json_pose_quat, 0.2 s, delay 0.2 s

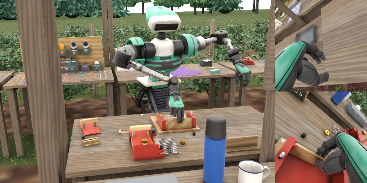R 575 -161 900, 6 -3 -100, 96 -28 7, 4, tips 14 35 124, 24 53 126, 6 54 126, -10 43 56, -22 42 51. L 432 378 1008, 0 1 -100, -100 -8 0, 32, tips 15 -23 124, 24 -70 126, 6 -70 125, -10 -40 66, -21 -39 59. Base. Camera 1879 -911 1505, -90 35 -28, 37 93 -3
{"right": {"position": [0.575, -0.161, 0.900], "rotation": [0.031, 0.801, 0.598, 0.017], "gripper": 0.004, "thumb": [0.014, 0.035, 0.124], "index": [0.024, 0.053, 0.126], "middle": [0.006, 0.054, 0.126], "ring": [-0.010, 0.043, 0.056], "little": [-0.022, 0.042, 0.051]}, "left": {"position": [0.432, 0.378, 1.008], "rotation": [0.005, -0.735, 0.678, 0.005], "gripper": 0.032, "thumb": [0.015, -0.023, 0.124], "index": [0.024, -0.070, 0.126], "middle": [0.006, -0.070, 0.125], "ring": [-0.010, -0.040, 0.066], "little": [-0.021, -0.039, 0.059]}, "base": [0.000, 0.000, 0.000]}

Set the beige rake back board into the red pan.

{"right": {"position": [0.574, -0.163, 0.925], "gripper": 0.024, "thumb": [0.015, 0.023, 0.124], "index": [0.024, 0.068, 0.125], "middle": [0.006, 0.067, 0.125], "ring": [-0.010, 0.042, 0.059], "little": [-0.022, 0.041, 0.054]}, "left": {"index": [0.024, -0.071, 0.125], "middle": [0.006, -0.071, 0.125], "ring": [-0.010, -0.040, 0.065]}}
